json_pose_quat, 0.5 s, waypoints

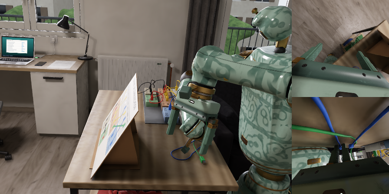R 320 -23 17, -49 -59 -64, 78 -63 -2, 11. L 503 344 237, 20 15 -97, 57 -82 -1, 110. Base. Camera 662 932 582, -7 -93 -36, -100 5 6
{"right": {"position": [0.320, -0.023, 0.017], "rotation": [0.176, 0.815, 0.395, -0.386], "gripper": 0.011}, "left": {"position": [0.503, 0.344, 0.237], "rotation": [0.044, -0.946, -0.298, -0.120], "gripper": 0.110}, "base": [0.000, 0.000, 0.000]}

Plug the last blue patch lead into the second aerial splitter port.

{"right": {"position": [0.319, -0.022, 0.025], "gripper": 0.014}}
